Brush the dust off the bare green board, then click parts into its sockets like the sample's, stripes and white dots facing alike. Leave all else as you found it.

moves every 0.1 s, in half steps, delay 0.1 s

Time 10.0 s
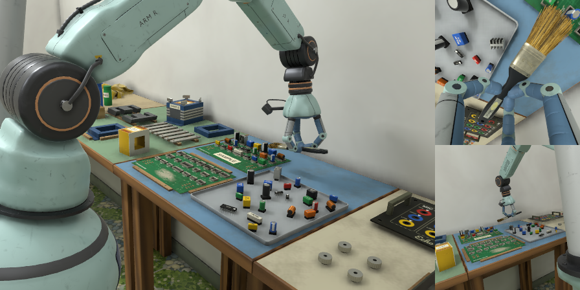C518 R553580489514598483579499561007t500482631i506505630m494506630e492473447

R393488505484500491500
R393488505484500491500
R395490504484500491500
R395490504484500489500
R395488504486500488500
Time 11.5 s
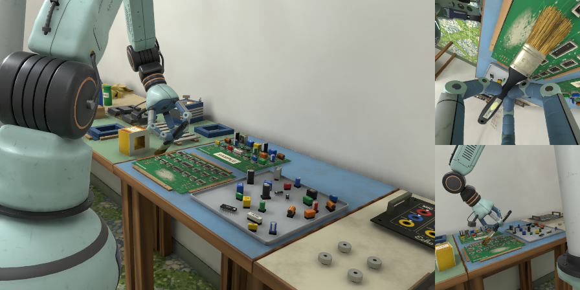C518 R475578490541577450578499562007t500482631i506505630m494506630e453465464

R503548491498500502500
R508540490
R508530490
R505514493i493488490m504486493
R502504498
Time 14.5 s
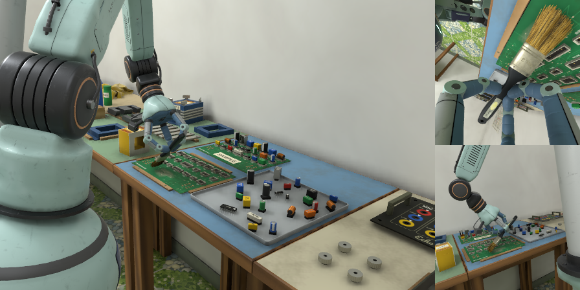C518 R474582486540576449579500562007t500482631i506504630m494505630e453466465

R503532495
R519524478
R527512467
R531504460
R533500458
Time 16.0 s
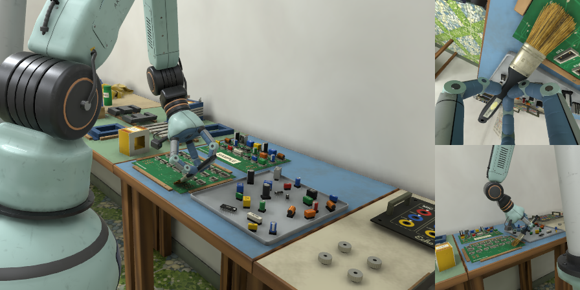C518 R495584459540577450579500562007t500482631i507504630m494505630e465459452

R473480531
R455490555
R442498573
R435502581
R435502579
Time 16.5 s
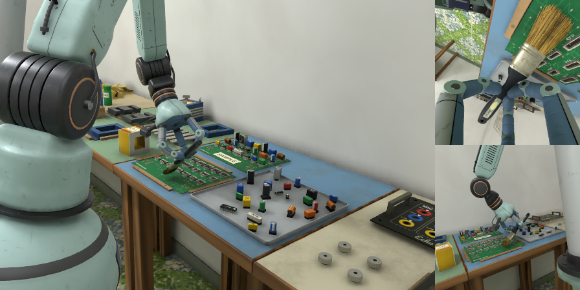C518 R482581475540577450579500562007t500482631i507504630m494505630e458462458

R441504569
R460512548
R477520529
R498526502
R512528486
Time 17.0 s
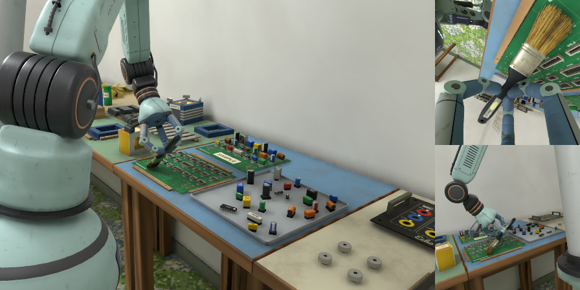C518 R473585485540577449579500562007t500482631i507504630m494505630e453468466

R523520469
R529506460
R533500458
R535500457
R533500458
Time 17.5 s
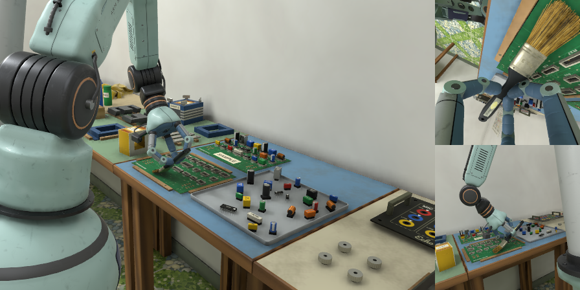C518 R481588475540577450579500562007t500482631i507504630m494505630e458465462

R533498456
R533498458
R533500458
R533500458t500517487i495487491
R533496458
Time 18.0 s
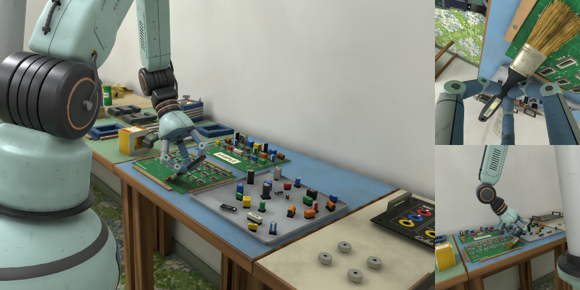C518 R490587464540577450579500562007t500482631i507504630m494505630e463462456

R527482467
R518468476
R511462484
R508466490
R503480495
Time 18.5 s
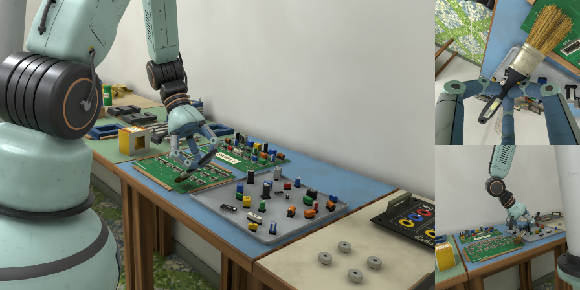C518 R495580457540577450579500562007t500482631i507504630m494505630e464456448

hold
hold
R500500500
R502498500
R504484501
R511472504502500502500
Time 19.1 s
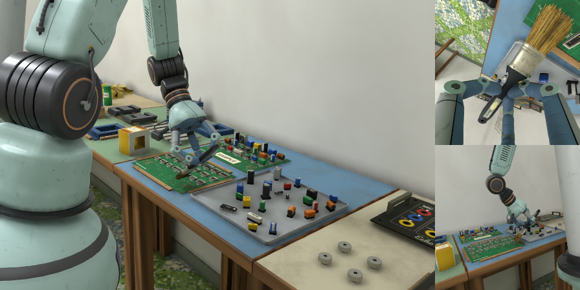C518 R496578457540577450579500562007t500482631i507504630m494505630e464455446

R537466512507500505500
R566470519510500508500
R588486525514500510500
R599504529516500511500
R603512532516500511500
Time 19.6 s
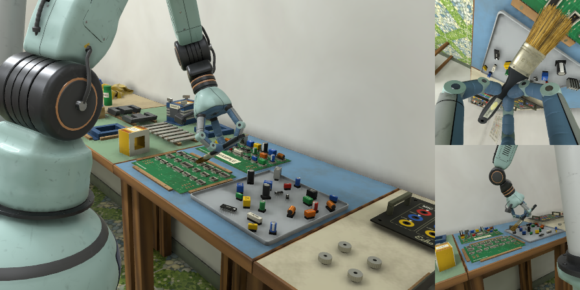C518 R514573463533585458579500561007t500482631i507504630m494505630e470453440

R605514532516500511500
R607514532518500511500
R607514532518500511500
R605516532516500511500
R607516532519500513500
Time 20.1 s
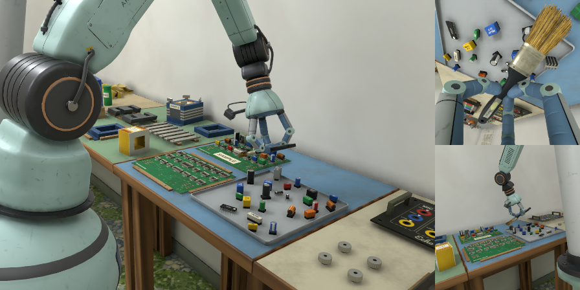C518 R542577473522593471579500561007t500482631i507504630m494505630e484463442

R605516530518500511500
R607516532518500511500
R607516532518500511500
R607516532518500511500
R599522531516500511500
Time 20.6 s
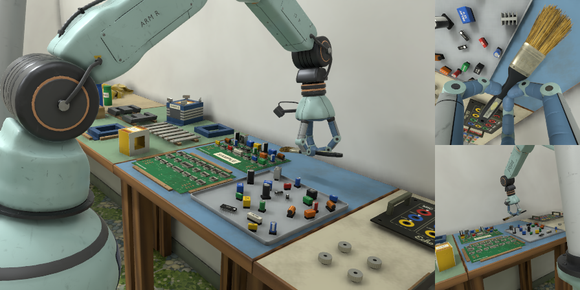C518 R571581482510599487580500561007t500482631i507504630m494505630e502481444

R595530530516500511500
R577546523514500508500
R556562516511500504500
R528570511
R509568505502500500500
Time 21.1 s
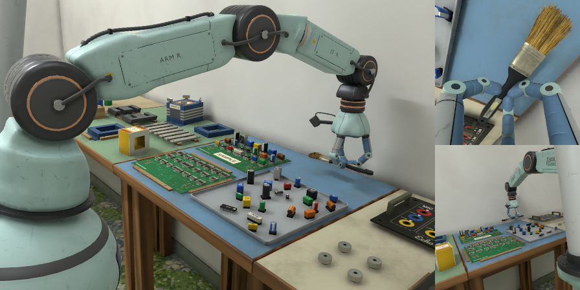C518 R589594488503600497580500561007t500482631i507504630m494505630e515511446

R500552502
R500534500
R500516500
hold
hold
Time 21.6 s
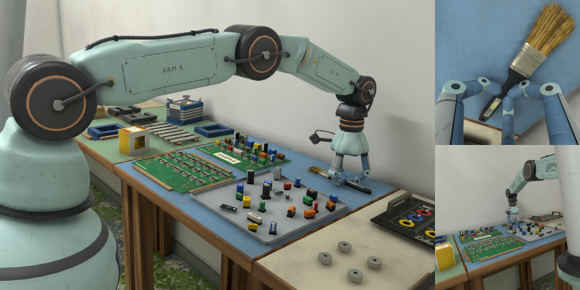C518 R589602488503600497579499561007t500482631i507504630m494505630e516516446

Rt500513491i494493494m504494496
Rt500505497i499496498m501497499
Rt500499500i501500500m499500500
Rt500497500i503501500m497501500
Rt500495500i504502500m495502500
Rt500486502i517509501m482508501
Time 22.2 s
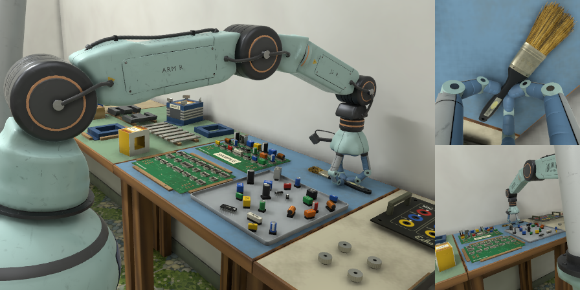C518 R589602488503600497579499561011t500479631i508506631m492507630e516516446

R500500500t500486501i520510501m481508501
Rt500487502i520510501m488506502
Rt500491501i514507500m496502501
Rt500502501i502501501
R500502500t500506501i497498502
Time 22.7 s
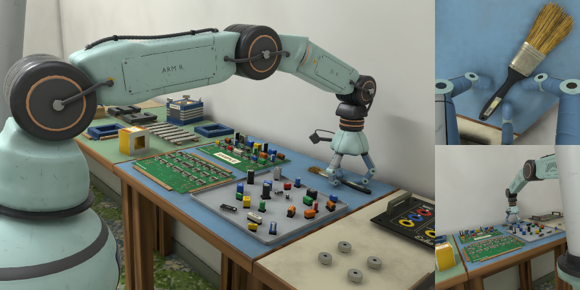C518 R589602488503600497579499561050t500464632i530517631m476514632e516516446

R500500500i493496500m504497499
R500496500t500506499i491495498m508495497
R500484500t500502501i496498500m504498500
R500466500t500496505i504503505m494504505
R500446500t500491507i510506509m487508509
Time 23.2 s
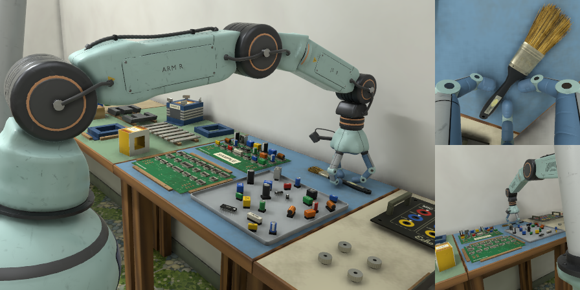C518 R589599488503600497579499561034t500472633i522513631m481511631e516513446

R500434498i510506507m487507507
R500444500t500496502
R500460500
R500480500
hold
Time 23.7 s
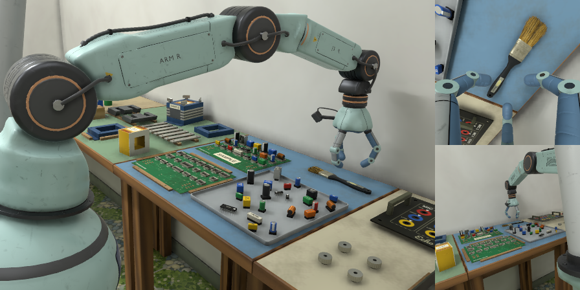C518 R589585488503600497579499561059t500464639i533519639m467519639e514507445

hold
Rt500498500
Rt500498501
Rt500493504i505503504m495503504
Rt500479508i517510508m483510508
Rt500468508i527516508m475515508
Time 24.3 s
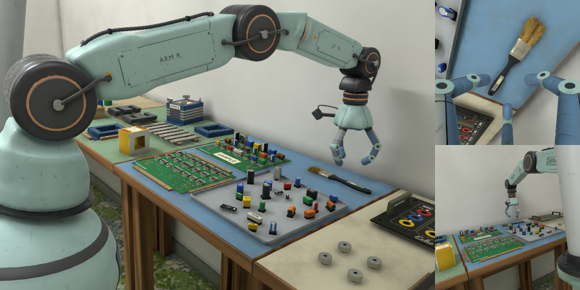C518 R589585488503600497579499561067t500458642i536521641m464521642e514507445

Rt500467503i527516504m469518503
Rt500479500i523513499m477513499
Rt500487498i513507498
Rm495503499
hold
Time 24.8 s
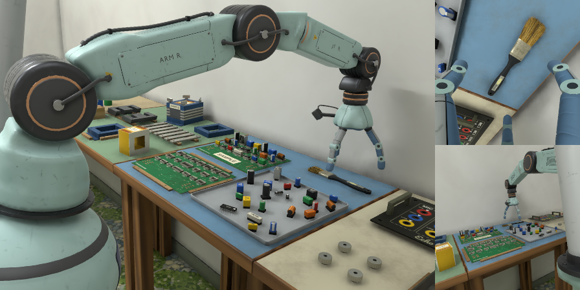C518 R589585488503600497579499561142t500420647i570540647m430540647e514507445

hold
R495490497t500513500i489494500m511494500
R489480494500502502500
R471476483500508502500t500512500i490494500m509495500
R450480472500514500500t500507500i491494500m509495500
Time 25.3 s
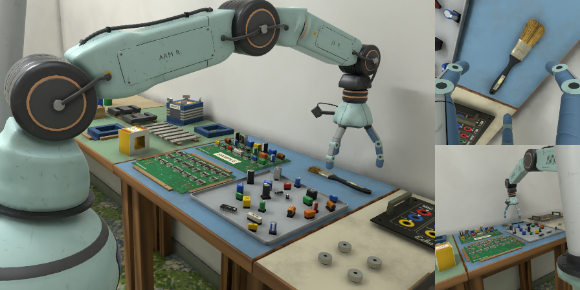C518 R587583487502600497580500560125t500430647i560535647m439535647e513500444

R433486463500516500500t500505500i490494500m510494500
R421492457500518502500t500504500i490494500m509494500
R416496452500520502500t500505500i490495500m509495500
R418500452500520502500t500507500i490494500m510495500
R419500454500520502500t500508500i490494500m510495500
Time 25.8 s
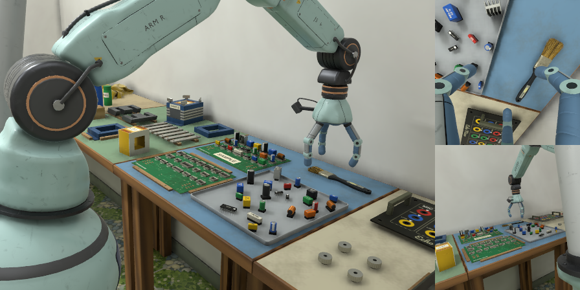C518 R568580476502600498589499545099t500438647i547527647m451528647e501474437

R415500454500522502500t500509500i490494500m510494500
R417500454500522502500t500509500i490494500m510494500
R416500452500520502500t500508500i489494500m510494500
R416500452500520502500t500509500i489494500m511494500
R417498454500520502500t500511500i489494500m511494500
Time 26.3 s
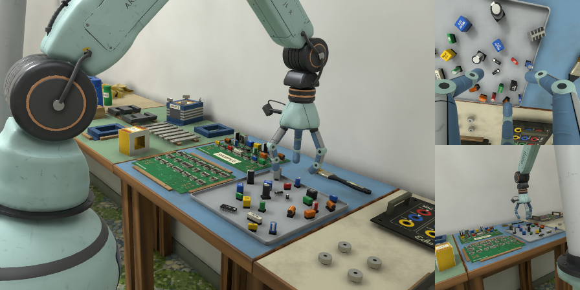C518 R545580462501600499596499527067t500452647i532518647m466520647e488459429

R419498456500520502500t500512500i489494500m511493500
R419500456500520502500t500513500i495497500m510494500
R417502454500522502500t500513500i495497500m505497500
R419504454500520502500t500513499m503498499
R426514458500518502500t500506498i491495497m509495497
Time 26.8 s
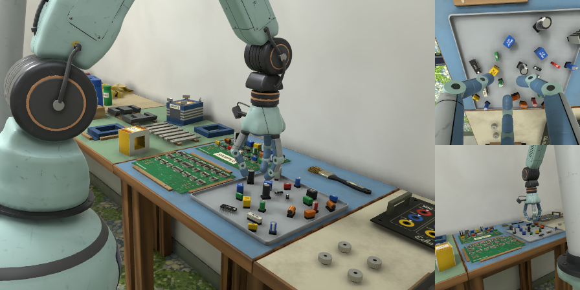C518 R522580450501600500600499507035t500471647i521512647m479512647e475449421

R437526465500516502500t500505500i499499500m501499500
R453540474500512502500t500506498i492496496m508495497
R469548483500508500500t500514495i486492492m515491492
R484544491500504500500t500500501i503502501m497502501
R495532497
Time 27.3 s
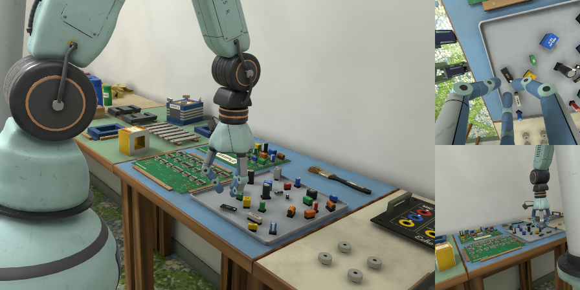C518 R509590442500600500600500495007t500484643i508505642m492505642e477450422

R500516500t500493503i511506505
R500506500
hold
hold
R502508502
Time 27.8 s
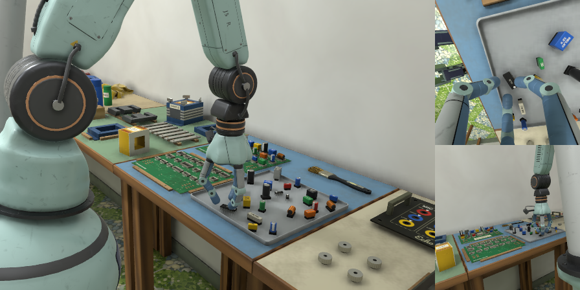C518 R509593442500600500600500495028t500478646i519511647m481511647e479451423

R505516503
R505518503
R502518502
hold
hold
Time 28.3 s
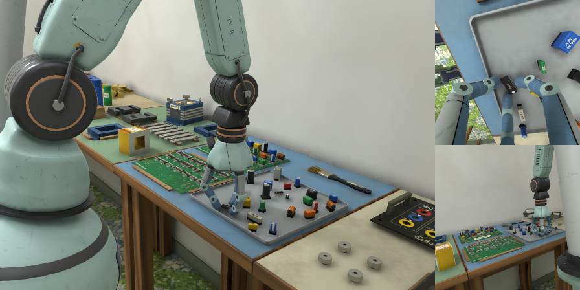C518 R510597442500600500600500495028t500478646i519511647m481511647e483454425

R500500500t500504500i496497500m505497500
R500502500
Rt500504500i495497500
Rt500504500i498499500m505497500
Rt500505500i500500499m501500499
Rt500505500i500500499m500500499
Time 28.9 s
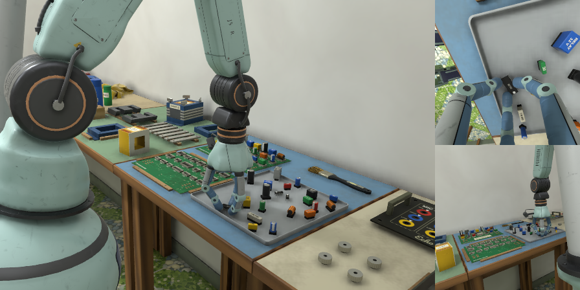C518 R510597442500600500600500495019t500482647i516509647m485508647e483454425

Rt500505500
Rt500501499i496498499m504498499
Rt500503498i492495497m507496498
hold
Rt500504498
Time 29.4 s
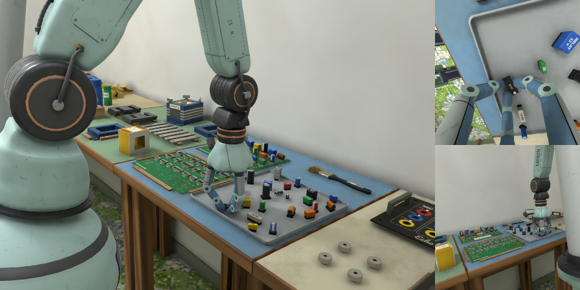C518 R510597442500600500600500495016t500486646i516510647m487506646e483454426

Ri494496497m505500498
hold
hold
Rm504501499
hold
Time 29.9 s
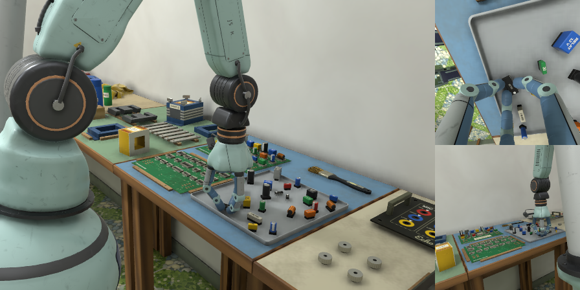C518 R510597442500600500600500495015t500486646i516510647m488506646e483454426

hold
R500498500i494495497
R502494500
R500484500
R500472502i493496497m504498498
